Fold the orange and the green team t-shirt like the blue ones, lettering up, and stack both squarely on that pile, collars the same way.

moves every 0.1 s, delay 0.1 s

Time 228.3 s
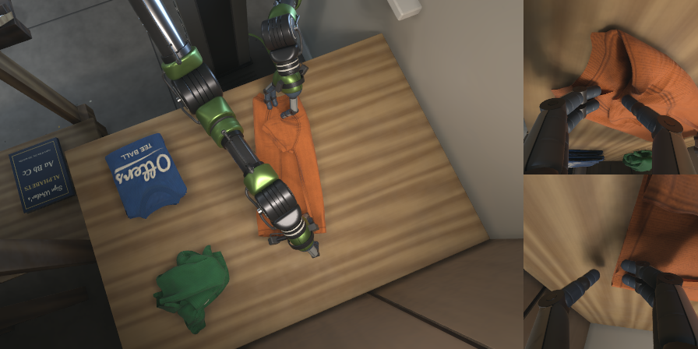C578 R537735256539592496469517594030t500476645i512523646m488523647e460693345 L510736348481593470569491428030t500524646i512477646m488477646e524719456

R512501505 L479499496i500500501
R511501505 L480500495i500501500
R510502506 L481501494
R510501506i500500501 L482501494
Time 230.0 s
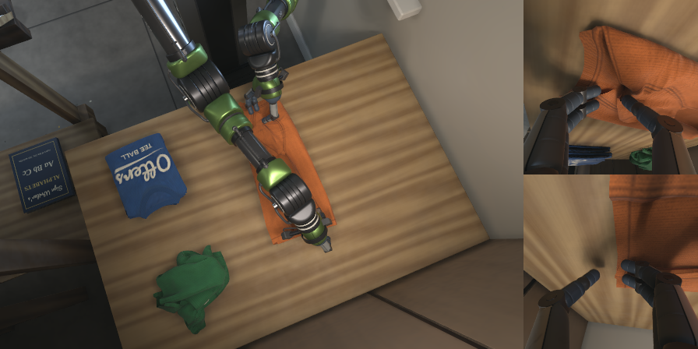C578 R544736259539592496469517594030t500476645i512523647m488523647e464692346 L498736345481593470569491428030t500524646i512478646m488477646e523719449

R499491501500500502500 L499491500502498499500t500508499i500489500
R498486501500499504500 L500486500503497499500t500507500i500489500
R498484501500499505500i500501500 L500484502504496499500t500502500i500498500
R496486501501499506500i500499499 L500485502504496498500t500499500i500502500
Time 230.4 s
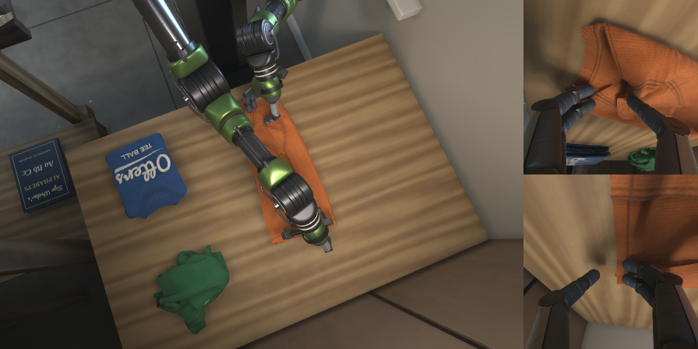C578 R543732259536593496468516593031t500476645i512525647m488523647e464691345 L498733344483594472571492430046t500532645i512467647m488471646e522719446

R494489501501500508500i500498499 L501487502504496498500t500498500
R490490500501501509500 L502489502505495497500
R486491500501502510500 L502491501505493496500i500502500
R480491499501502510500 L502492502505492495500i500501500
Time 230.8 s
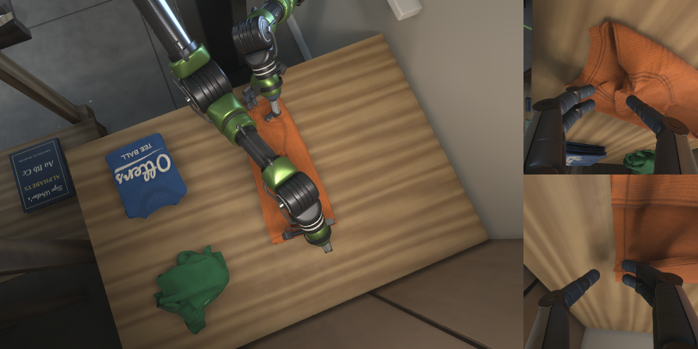C578 R541729259527596497467512594030t500476645i512523647m488523647e466689344 L499729345487596476574494434043t500530645i512470647m488471646e520719441

R475492499501501510500 L503493503505491494500
R471492498501501510500 L504494504506491494500
R467493498501501511500 L505494504506491494500
R463494498502501511500 L507495504506491495500
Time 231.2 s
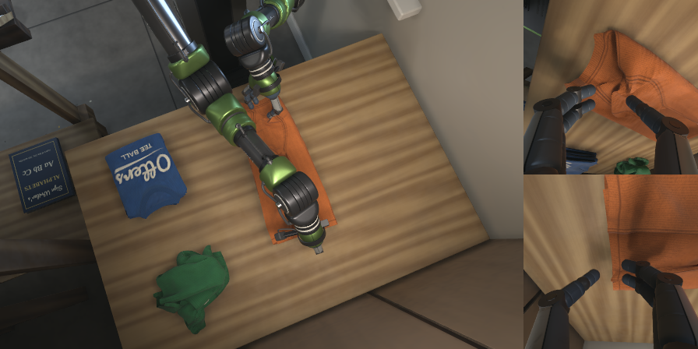C578 R532727258516599498468507594030t500476645i512523647m488523647e465689343 L500728346495598481580493441042t500530645i512471647m488471646e518718435

R459495498502501511500 L508495505505491495500
R455496497501502510500 L509496506505491494500
R453497497501502510500 L508497506505491494500
R462498498501501508500 L506498505504493495500
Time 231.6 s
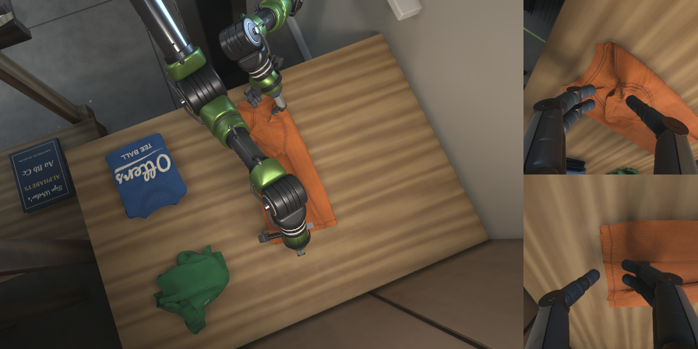C578 R518726257505600499469502595030t500476645i512523647m488523647e461691343 L503726347503599486585491449042t500530645i512471647m488471646e516718432

R476499499
hold
hold
hold
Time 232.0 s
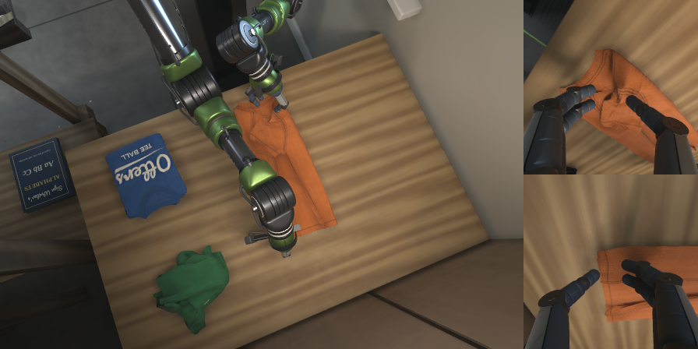C578 R512726256500600500469500595030t500476645i512523647m488523647e460692343 L504726348505599489587490452042t500530645i512471647m488471646e515718430

hold
L498500499496494503500t500506500i500494500m500494500
L495501498492489506500t500515500i500486500m500485500
L493503497489484509500t500517500i500483500m500483500
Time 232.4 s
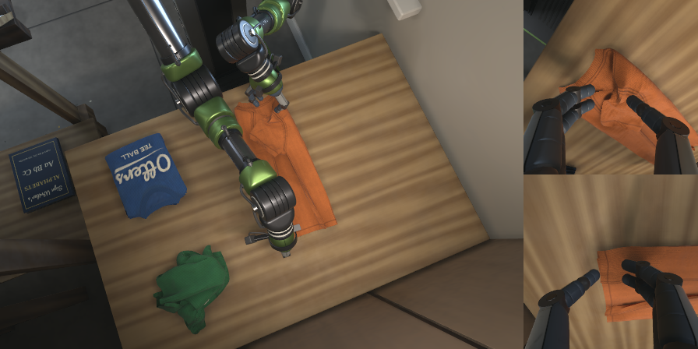C578 R512726256500600500469500595030t500476645i512523647m488523647e460692342 L504726348504599486589490456053t500536645i512466647m488466647e515718431

L493504497487483509500
L493505497487483510500
L494506497487483510500
R499499501 L495506497487483510500
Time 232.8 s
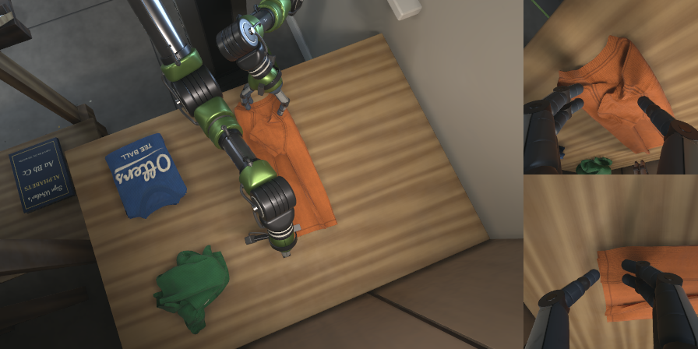C578 R512726256500600500469500595030t500476645i512523647m488523647e460692343 L501728346497596472597495475077t500548645i512453647m488454647e517718434

L496506498487483510500
L497507500487483509500
L497507501488484509500
L498508501491488506500
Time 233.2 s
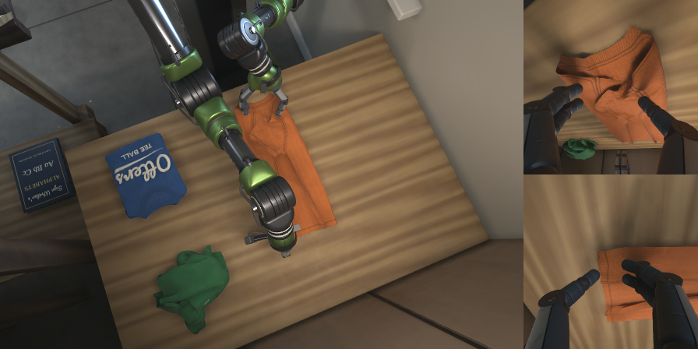C578 R512726256500600500469500595030t500476645i512523647m488523647e460692343 L500730345494590458600503494077t500548645i512453647m488453646e519719439

L499508501
L500509501
L500510501
L500511501
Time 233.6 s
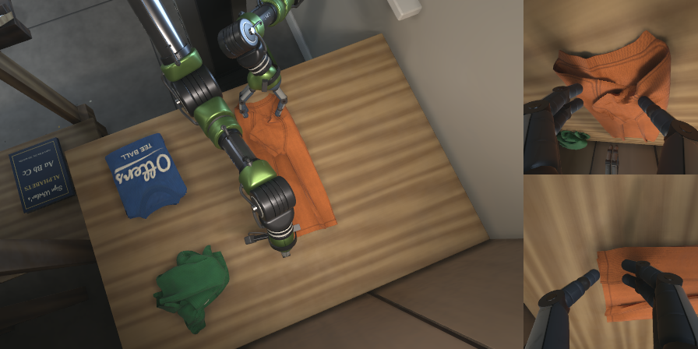C578 R512726256500600500469500595030t500476645i512523647m488523647e460692343 L500733345494588453600506499077t500548645i512453647m488453646e520719441

L500511501
L500508501
hold
hold
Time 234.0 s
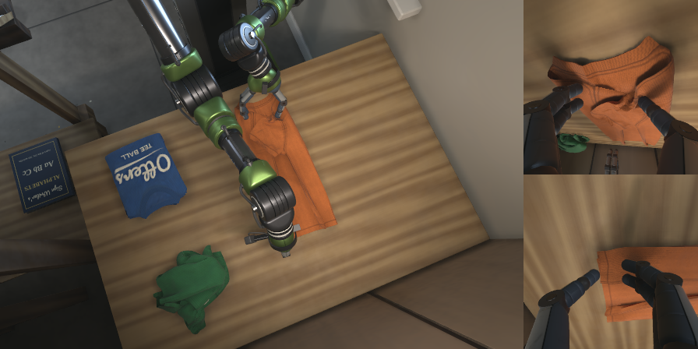C578 R512726256500600500469500595030t500476645i512523647m488523647e460692343 L500736345494588453600506499078t500548645i512453647m488453646e520719442

hold
R500499501
hold
Lt500504500i500496500m500496500
L500500501500499500500t500514500i500488500m500487500
L501500501500498500500t500522500i500482500m500483500
L501500501500497500500t500530497i500479500m500479500
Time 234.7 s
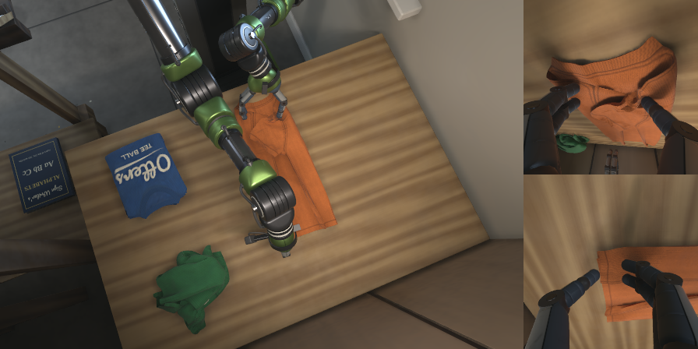C578 R512726256500600500469500595030t500476645i512523647m488523647e460692343 L500736345495588453600506500101t500560646i512443647m488442647e520719442

Lt500524496
L502499502500497500500i500491499m500491500
L502500502500497500500t500502499m500497500
L502500502499497500500t500494502i500499500
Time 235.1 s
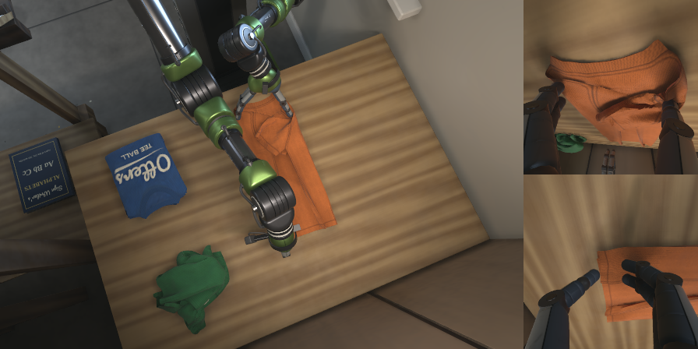C578 R512726256500600500469500595030t500476645i512523647m488523647e460692342 L500736345496588453600506503126t500583642i512427647m488427647e520719442

L502500502499497500500t500492503
L502500502500497499500t500493502
L502500502500497499500
L501500501500497499500t500497501
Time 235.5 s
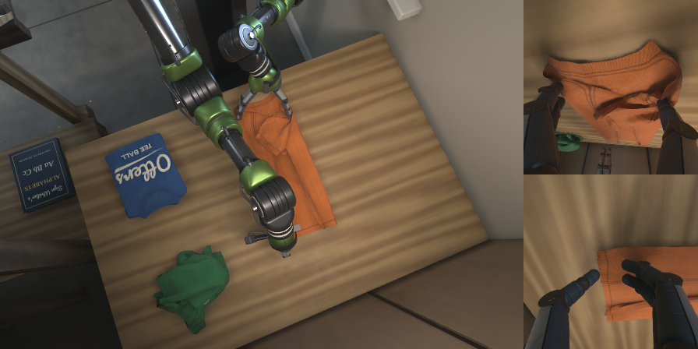C578 R512726256500600500469500595030t500476645i512523647m488523647e460692342 L501736346498588453600506507126t500575645i512427647m488427647e520719442

L501500501500497500500
L501500501500497500500
L502500502500497500500
L502500502500497500500
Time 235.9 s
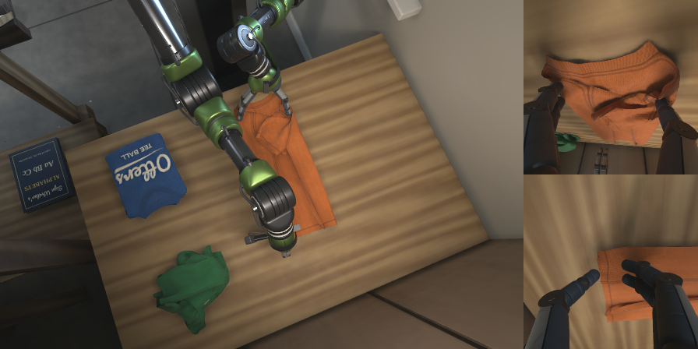C578 R512726256500600500469500595030t500476645i512523647m488523647e460692342 L502736346500588453599505510126t500573646i512427647m488427647e520719442

L502500502500497500500
L502500502500497500500
L501500501500497500500t500501500
L501500501
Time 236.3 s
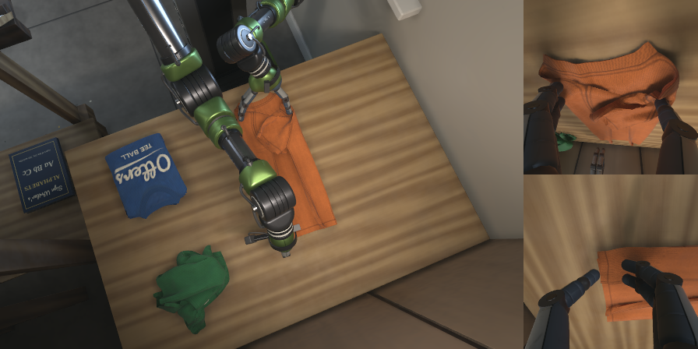C578 R512726256500600500469500595030t500476645i512523647m488523647e460692342 L502736346502588453599505513126t500573646i512427647m488427647e520719441

hold
hold
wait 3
L499494503499501499500t500493500i500508500m500508500
L499489504498502499500t500489500i500512500m500512500
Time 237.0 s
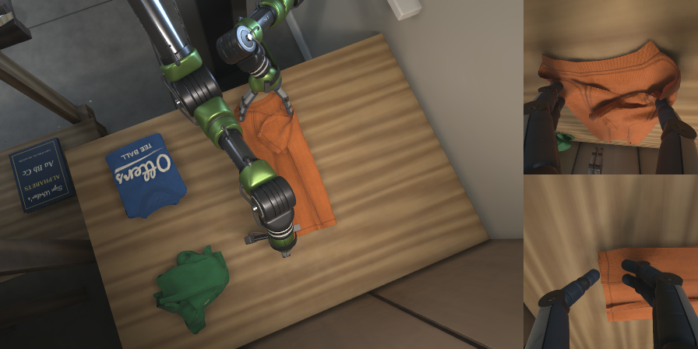C578 R512726256500600500469500595030t500476645i512523647m488523647e460692342 L503736346502588453599505514126t500572646i512429647m488429647e520719441

L498485504497504499500t500489500i500511500m500511500
L499483503497505499500t500490499i500510499m500510499
L501480502499510499500t500490499i500511499m500511499
L504478502502514499500t500490500i500511500m500511500
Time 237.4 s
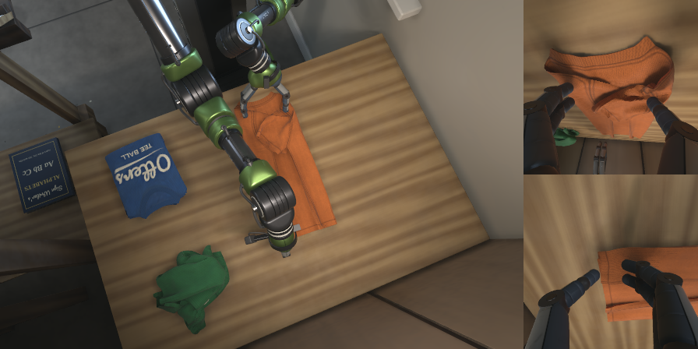C578 R512726256500600500469500595030t500476645i512523647m488523647e460692343 L502731347501587451600504508096t500558646i512444646m488444647e520719442

L506477501505518499500t500489500i500512500m500512500
L508478500506520499500t500488500i500513500m500513500
L509482499507520497500t500489500i500511500m500511500
L509487498508520495500t500496500i500505500m500505500
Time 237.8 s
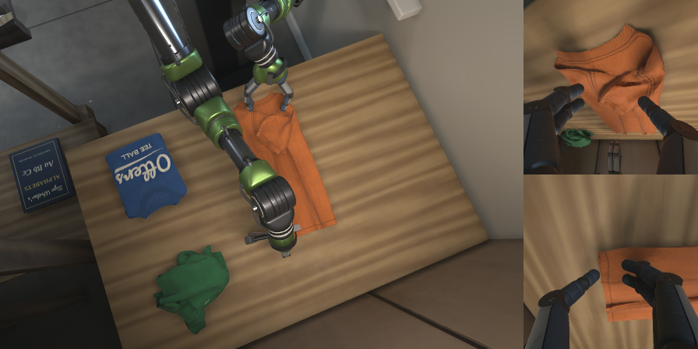C578 R512726256500600500469500595030t500476645i512523647m488523647e460692342 L504724347492590457599503487069t500544646i512458646m488458646e520719441

L509490497508520493500t500495500i500504500m500503500
L510492497508520492500t500495500i500504500m500504500
L511492496508520491500t500485498i500511499m500511499
L511493495508520491500t500497500i500503500m500503500
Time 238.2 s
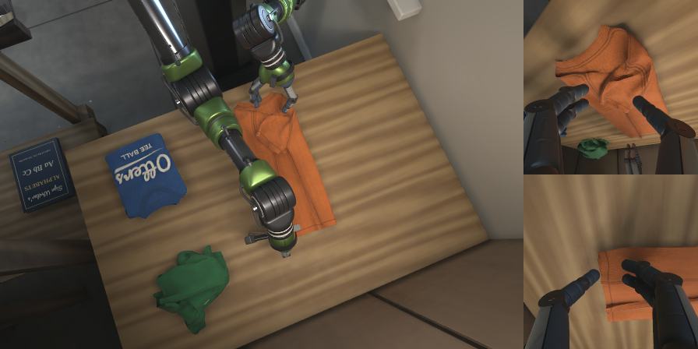C578 R512726256500600500469500595030t500476645i512523647m488523647e460692342 L507722346491594467594497466055t500537645i512464646m488464646e519719437

L511493494508520491500t500502500i500498500m500498500
L511494494508520492500
L512495493508519492500
L513496492508519492500t500502500
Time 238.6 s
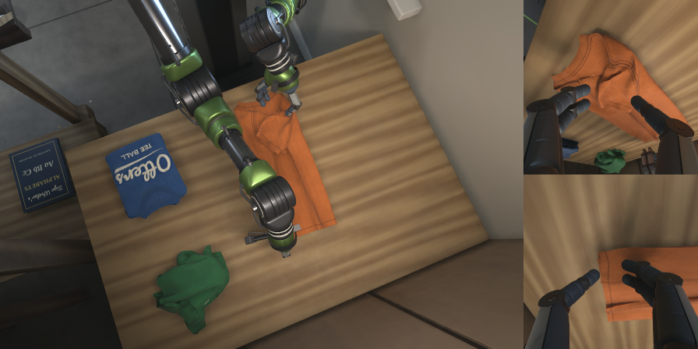C578 R512726256500600500469500595030t500476645i512523647m488523647e460692343 L511720344494597478583493445058t500538645i512463646m488463646e518718433

L514496491508519491500
L514496491508520492500
L515497490508520492500
L514498490508519492500
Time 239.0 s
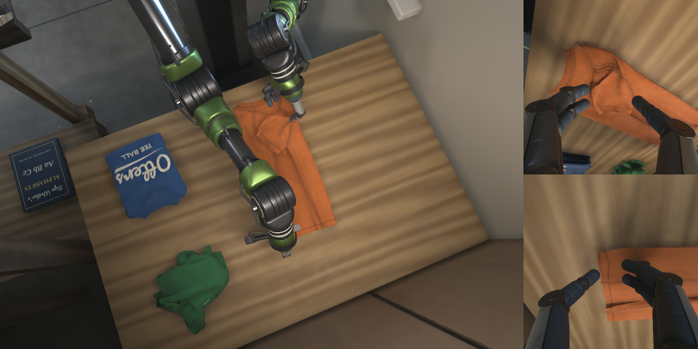C578 R512726256500600500469500595030t500476645i512523647m488523647e460692343 L516719341499599488569492428059t500539645i512463646m488462646e518717428

L511499493506514494500
hold
hold
hold
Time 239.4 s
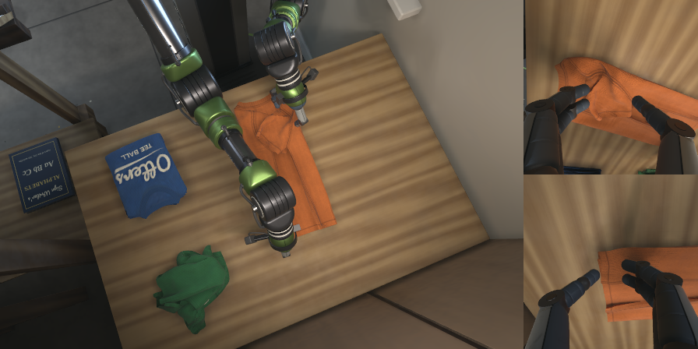C578 R512726256500600500469500595030t500476645i512523647m488523647e460692343 L519719339503600494559493419059t500539645i512463646m488462646e518717425

hold
L506500483500502500500t500496500i500504500m500504500
L513500464501503500500t500488500i500512500m500512500
L519500449501505500500t500488500
L522500444501505501500t500495500i500503500m500503500
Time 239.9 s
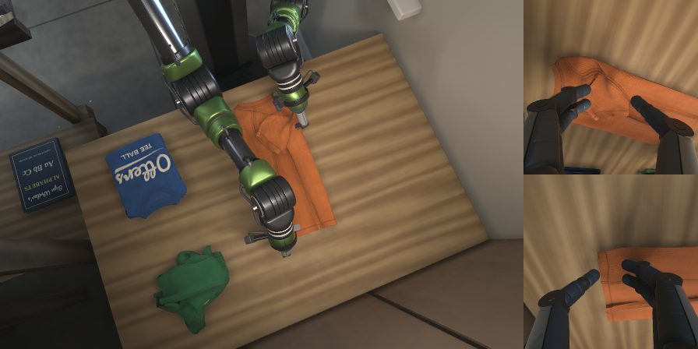C578 R512726256500600500469500595030t500476645i512523647m488523647e460692343 L521719333503600494557494418046t500532646i512469646m488469647e519715418

L521500446501506501500t500493498i500505499m500505499
L520500448501506501500t500497500i500503500m500503500
L519500450501506500500t500494499i500504499m500504499
L519501451501506500500t500487497i500510498m500510498
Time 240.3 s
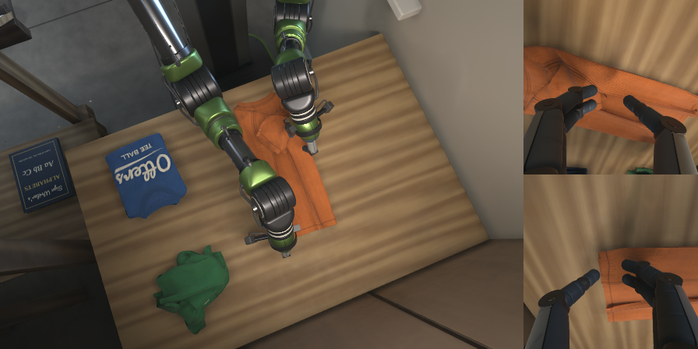C578 R512726256500600500469500595030t500476645i512523647m488523647e460692343 L528719315502600497552496415034t500525645i512474646m488474646e521709404

L518501453501506500500t500498500i500502500m500502500
L517502455500506501500t500493498i500507499m500507499
L516502458500506501500t500507502i500497501m500497501
L516502460500506501500i500497501m500497501
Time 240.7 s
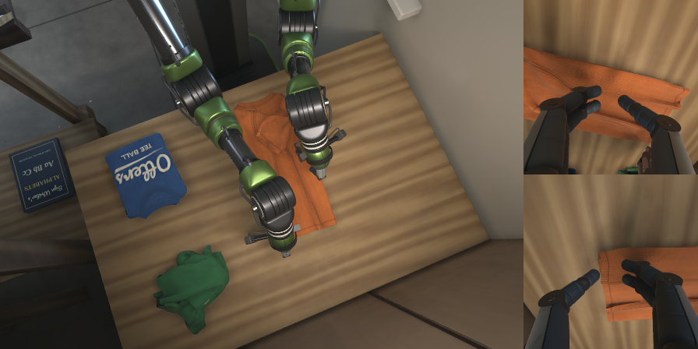C578 R512726256500600500469500595030t500476645i512523647m488523647e460692343 L534720300501600498546498411020t500518643i512480645m488480645e524703393

L515502462501505500500
L514502464501505500500
L512504465500505500500
L512505467500504500500
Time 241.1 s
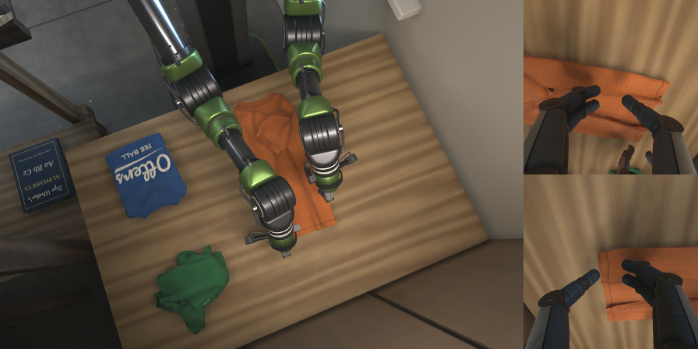C578 R512726256500600500469500595030t500476645i512523647m488523647e460692343 L539721287500600500541500409030t500525645i512477646m488477646e526695383

L512507469499504500500
L511508471
L510510473499503500500
L509511474499503500500
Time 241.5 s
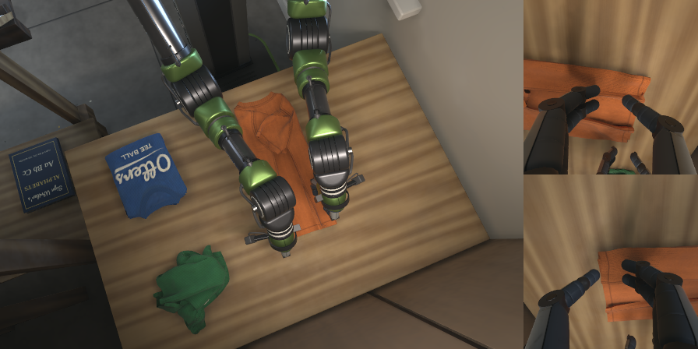C578 R512726256500600500469500595030t500476645i512523647m488523647e460692343 L542724277500600500537500407031t500525645i512477646m488477646e528688376

L509512476499503500500
L508512479499503500500
L506509486
hold
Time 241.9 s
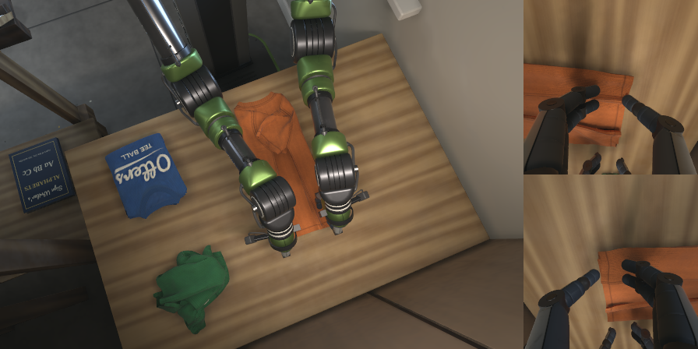C578 R512726256500600500469500595030t500476645i512523647m488523647e460692343 L545728269500600500534500406031t500525645i512477646m488477646e530681371

hold
hold
hold
hold
R501502501 L500501500
